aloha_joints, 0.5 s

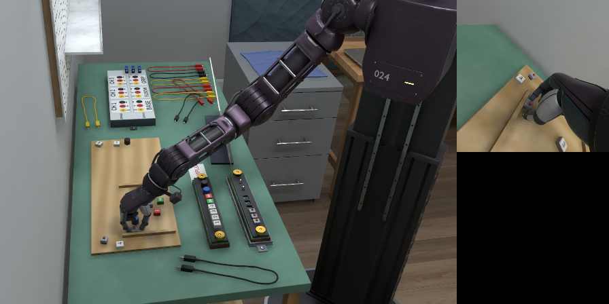R joints 18 29 -1 54 6 -44 38, 496 -446 25, 0 0 -100, 74 -67 0, 11, tips 13 22 104, 13 56 105, 5 36 62, -8 34 55, -18 33 50. Torso joints 781. Base. Camera 1223 226 896, -73 -42 -54, -54 84 7
[0.310, 0.499, -0.019, 0.950, 0.103, -0.763, 0.665, 0.14, 0.013, 0.022, 0.104, 0.013, 0.056, 0.105, 0.005, 0.036, 0.062, -0.008, 0.034, 0.055, -0.018, 0.033, 0.050, 0.781, 0.000, 0.000, 0.000]

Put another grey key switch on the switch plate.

[0.310, 0.499, -0.019, 0.951, 0.103, -0.763, 0.665, 0.02, 0.013, 0.027, 0.104, 0.014, 0.047, 0.105, 0.005, 0.036, 0.062, -0.008, 0.034, 0.055, -0.018, 0.033, 0.049, 0.781, 0.000, 0.000, 0.000]
